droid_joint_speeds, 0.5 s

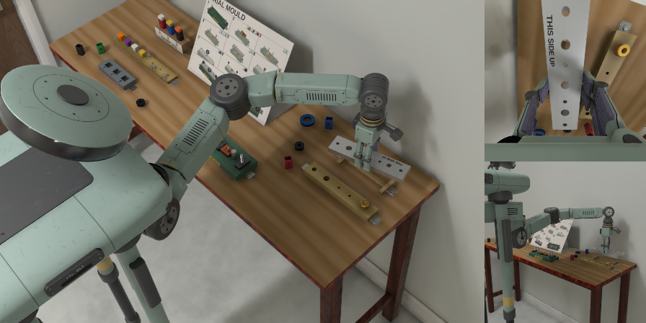R joints -20 103 91 73 78 93 23, 811 -181 89, 0 0 -100, -97 -24 -1, 54. Torso joints 590. Base. Camera -108 -880 1437, 37 53 -76, 75 -66 -9

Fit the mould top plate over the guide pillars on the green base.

[-0.57, 0.13, -0.10, 0.65, -0.15, -0.05, -1.38, 0.63, -0.002, 0.000, 0.000, 0.000]
